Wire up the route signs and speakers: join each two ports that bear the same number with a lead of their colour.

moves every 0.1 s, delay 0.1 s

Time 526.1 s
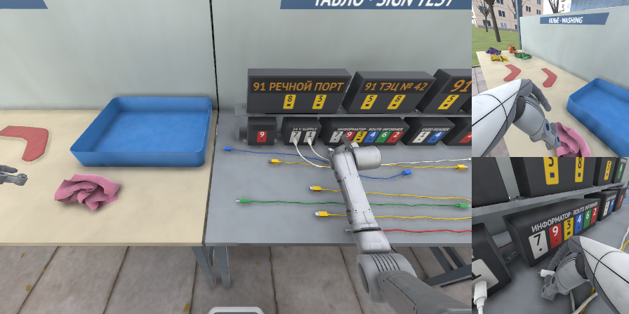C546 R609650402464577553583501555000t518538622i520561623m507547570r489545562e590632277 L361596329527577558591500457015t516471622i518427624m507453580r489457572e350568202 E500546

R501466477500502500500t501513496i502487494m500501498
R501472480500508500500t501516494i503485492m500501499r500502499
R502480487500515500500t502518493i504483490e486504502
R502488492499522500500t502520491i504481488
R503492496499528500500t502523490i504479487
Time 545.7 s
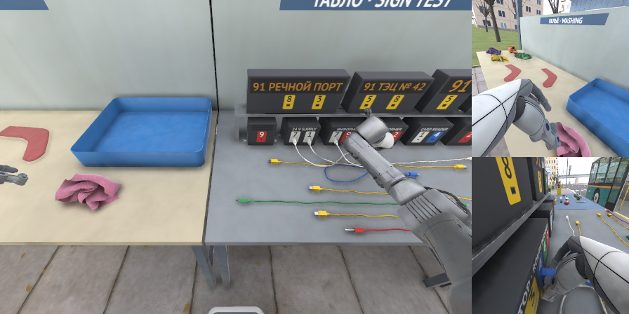C545 R651644411509581557598503481003t517536621i519563623m507549568r489546560e611601300 L361596330527576558591500458015t516471622i518427624m507453580r489457572e350568204 E500546

R500499504t501509497i502491496 L509500506500503500500
R500497499t500499500i500500501 L518500512500507500500
R499491493i500501500e510499492 L530500519500511500500
R498484486t500499500e516499487 L540501524500515500500
R498476474t500499500i500499499e522501478 L547500527500518500500
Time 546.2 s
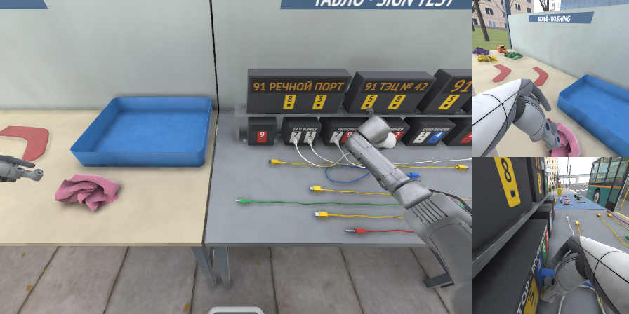C546 R651642408509581558598503481006t517535621i518567624m507549568r489546560e614601296 L370597335534577554585500447015t516471622i518427624m507453580r489457572e348566207 E500546

R498472463t500498500i500499499e526503470 L550500528500519500500
R501470454t499494500i499506500m500499505r500498504e529502462 L552500530501520499500
R503470448500499500500i499507500m500498508r500499506e531501456 L553501532501520499500
R506470444501497500500i499506500m500498508r500499506e532498450 L553501533500520500500
R508471443501496500500t500499501m499500506r500499506e532493447 L552500533500520500500e502508555
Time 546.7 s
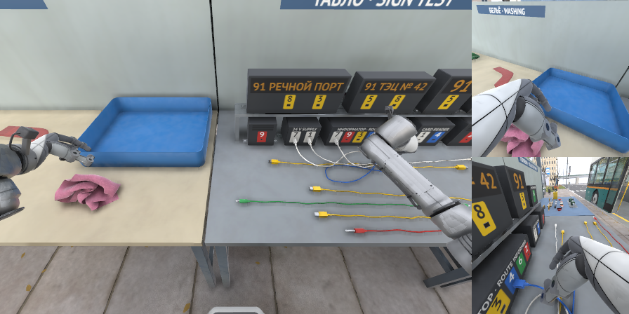C546 R651627387509581559598503482013t516530621i518571623m507547574r489545565e628602278 L398598351551577540562500421015t516471622i518427624m507453580r489457572e344558230 E500546

R510470443501495500500m499500504r500499505e530489445 L552500533501520499500
R510470442501495499500i500501500r500499504e527486444 L553501533501520499500
R510470442501495499500m500500502e523483443 L554501533500520500500
R510471442502495499500e519481442 L554500533500520500500
R510471443502495500500e515481441 L550500530501519500500
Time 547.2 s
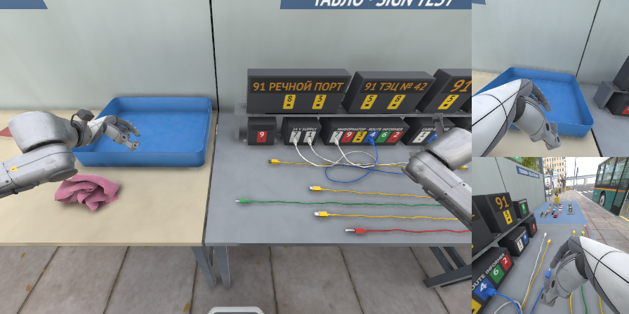C546 R655611357505579562600501490014t516529622i518573623m506547580r489543571e643597248 L426600368561577519530500404015t516471622i518427624m507453580r489457572e348567259 E500546

R509471443501495500500e510482441 L545500527501516500500
R508472447501496499500e505485445 L533500520500512500500
R508476452501497499500e500489451 L522500513500508500500
R506481464501497499500 L510500506501504500500
R504487475
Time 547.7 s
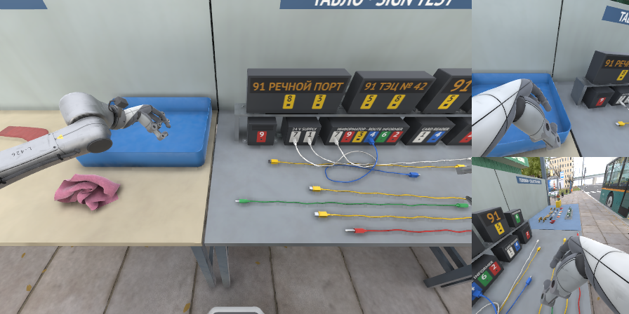C546 R659598331501577564600501498014t516529622i518573623m507547580r489543571e646589218 L444600378564577504507500400015t516471622i518427624m507453580r489457572e357571281 E500546

R501493487
R500497496 L500499500
hold
hold
hold
